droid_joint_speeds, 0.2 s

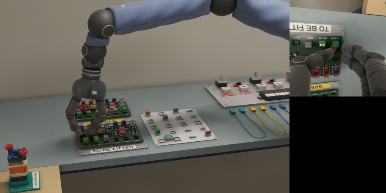R joints 104 7 -105 70 -71 17 112, 923 125 61, 9 17 -98, 72 68 18, 17, tips 0 -20 176, 15 18 178, -15 19 178. Torso joints 525. Base. Camera 6 1234 774, 48 -79 -39, -85 -52 -1

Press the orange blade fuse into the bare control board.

[-0.02, -0.04, -0.03, -0.06, -0.04, 0.03, -0.03, 0.89, 0.000, 0.000, 0.000, 0.000, 0.000, 0.000, 0.000, 0.000, 0.000, 0.000, 0.000, 0.000, 0.00]
